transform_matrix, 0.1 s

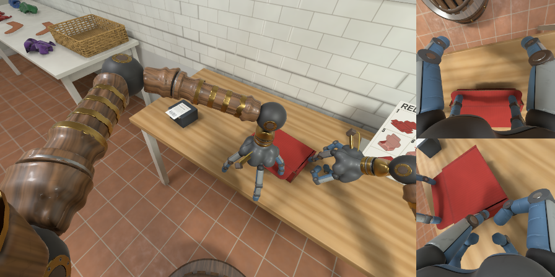R 616 -335 90, 50 53 -68, -19 -70 -69, 16, tips 0 -1 179, 34 0 132, -1 34 132, -34 0 132. L 525 -93 93, 0 0 -100, -12 99 0, 195, tips 0 109 179, 110 0 179, 1 -108 179, -110 0 178. Base. Camera 109 12 734, 65 11 -75, 17 -99 0
right matrix: 0.847 -0.189 0.496 0.616 -0.469 -0.703 0.534 -0.335 0.248 -0.685 -0.684 0.090; gripper: 0.016; thumb: 0.000 -0.001 0.179; index: 0.034 0.000 0.132; middle: -0.001 0.034 0.132; ring: -0.034 0.000 0.132
left matrix: -0.993 -0.119 0.000 0.525 -0.119 0.993 0.002 -0.093 -0.001 0.002 -1.000 0.093; gripper: 0.195; thumb: 0.000 0.109 0.179; index: 0.110 0.000 0.179; middle: 0.001 -0.108 0.179; ring: -0.110 0.000 0.178
base: 0.000 0.000 0.000

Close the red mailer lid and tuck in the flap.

right matrix: 0.853 -0.201 0.483 0.617 -0.463 -0.718 0.519 -0.335 0.242 -0.666 -0.706 0.075; gripper: 0.001; thumb: 0.000 0.018 0.167; middle: 0.000 0.034 0.132
left matrix: -0.993 -0.119 -0.002 0.525 -0.119 0.993 0.006 -0.092 0.001 0.006 -1.000 0.092; middle: 0.000 -0.108 0.179
base: 0.000 0.000 -0.001
